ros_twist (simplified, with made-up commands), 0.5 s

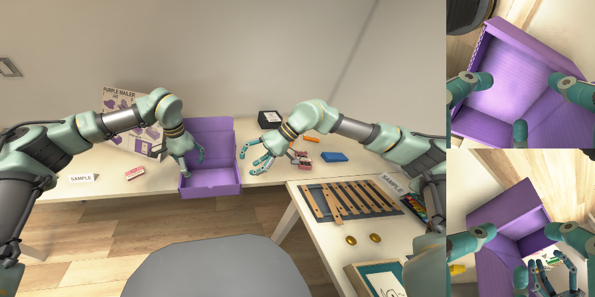R 468 -157 129, 4 61 -79, -46 71 53, 59, tips 0 -38 147, 32 19 147, -32 19 146. L 503 64 109, 0 -14 -99, 53 84 -12, 67, tips 0 41 147, 36 -20 147, -36 -21 147. Base. Head -7 40. Camera 110 -13 516, 76 -9 -65, -12 -99 0

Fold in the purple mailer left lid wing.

right_twist: {linear: {x: 0.004, y: 0.160, z: -0.019}, angular: {x: -0.69, y: 0.02, z: 0.01}}
right_gripper: {position: 0.059}
right_thumb: {thumb_x: 0.000, thumb_y: 0.000, thumb_z: 0.000}
right_index: {index_x: 0.000, index_y: 0.000, index_z: 0.000}
right_middle: {middle_x: 0.000, middle_y: 0.000, middle_z: 0.000}
left_twist: {linear: {x: 0.007, y: 0.133, z: 0.027}, angular: {x: -0.68, y: -0.03, z: 0.10}}
left_gripper: {position: 0.067}
left_thumb: {thumb_x: 0.000, thumb_y: 0.000, thumb_z: 0.000}
left_index: {index_x: 0.000, index_y: 0.000, index_z: 0.000}
left_middle: {middle_x: 0.000, middle_y: 0.000, middle_z: 0.000}
cmd_vel: {linear: {x: 0.000, y: 0.000}, angular: {z: 0.000}}
head: {pan: 0.00, tilt: 0.00}
